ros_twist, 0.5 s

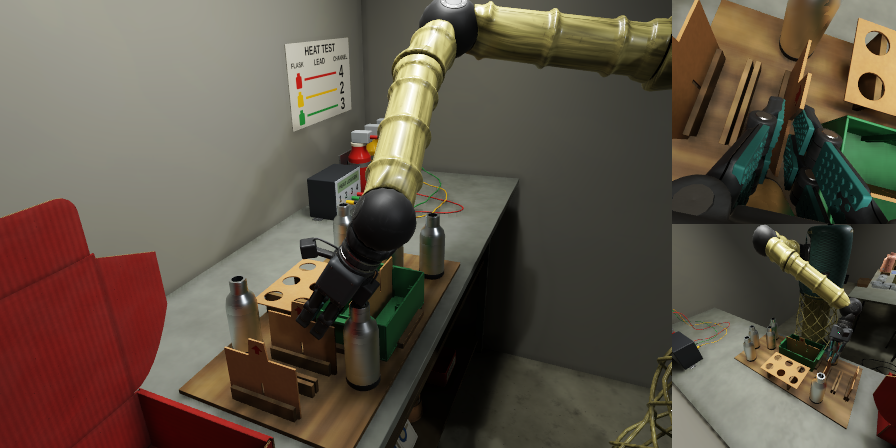R 831 22 114, 49 -22 -84, -41 -91 -1, 12. Camera 736 672 555, 7 -92 -39, -100 -5 -6

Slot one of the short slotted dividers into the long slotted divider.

twist: {linear: {x: -0.001, y: -0.001, z: 0.035}, angular: {x: 0.00, y: 0.00, z: 0.00}}
gripper: {position: 0.000}
